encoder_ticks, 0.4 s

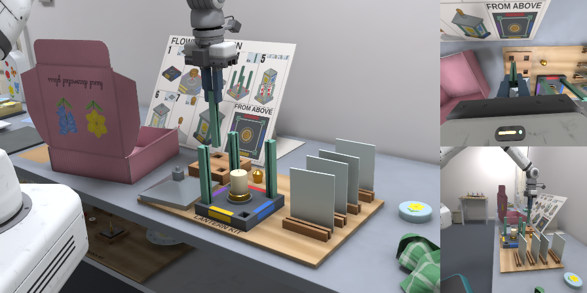R joints 21 45 84 0 51 6, 640 -227 186, 0 -1 -100, -45 -89 0, 15. Torso joints 518. Base. Camera -460 -426 488, 92 16 -35, 15 -99 -6
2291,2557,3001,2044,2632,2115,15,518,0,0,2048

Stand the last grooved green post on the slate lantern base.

2345,2416,3200,2051,2573,1742,0,518,0,0,2048
